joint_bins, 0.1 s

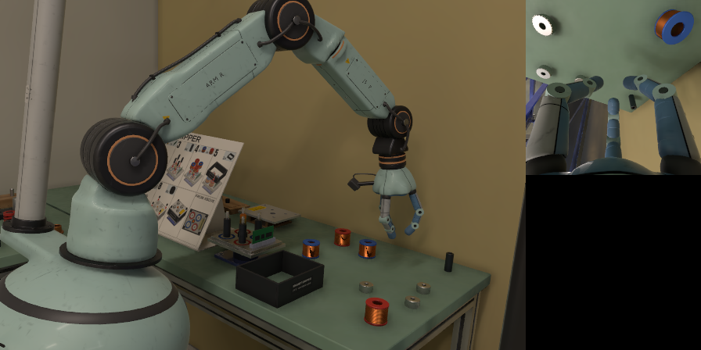R joints 17 38 83 -4 43 -16, 563 -200 110, 11 -12 -99, 99 4 11, 32, tips 0 -24 146, 20 12 147, -21 12 147. Torso joints 268. Base. Camera -478 -728 472, 72 66 -22, 68 -73 5

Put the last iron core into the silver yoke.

130 139 108 128 135 133 57 128 128 128 128 128 128 128 128 128 128 128 128 128
